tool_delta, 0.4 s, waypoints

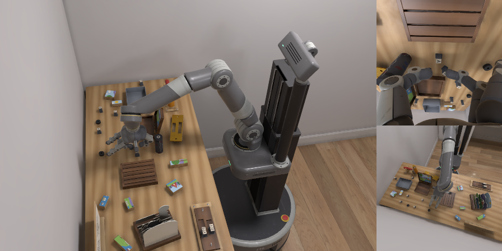R -236 1364 1230, -4 97 24, -99 0 -17, 28, tips 0 -27 158, 30 125 157, 0 24 160, -30 124 157. Base. Camera 1433, 1 71 71, 100 -1 0

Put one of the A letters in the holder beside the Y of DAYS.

R502500506500500499501t500501500i500499500m500499499r500499501 B500500500
